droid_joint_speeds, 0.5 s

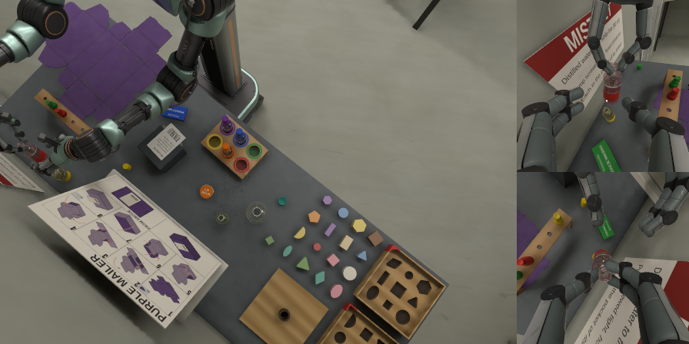R joints 51 -12 63 16 -104 -26, 661 -40 258, 11 41 -91, 75 56 34, 8, tips 0 -13 145, 12 12 146, -12 13 146. L joints 24 -7 95 35 -79 24, 642 42 262, 52 -66 -54, -85 -43 -29, 54, tips 0 36 145, 12 -35 147, -12 -35 147. Torso joints 843. Base. Camera 435 667 1303, -13 -10 -99, -62 78 0

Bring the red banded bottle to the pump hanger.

[-0.02, 0.00, 0.04, 0.00, -0.02, 0.00, 1.00, 0.000, 0.000, 0.000, 0.000, -0.003, -0.002, 0.000, 0.000, 0.000, -0.01, 0.00, 0.03, 0.00, -0.01, 0.00, 0.57, 0.000, 0.000, 0.000, 0.000, 0.000, 0.000, 0.000, 0.000, 0.000, 0.000, -0.157, 0.027, 0.000]
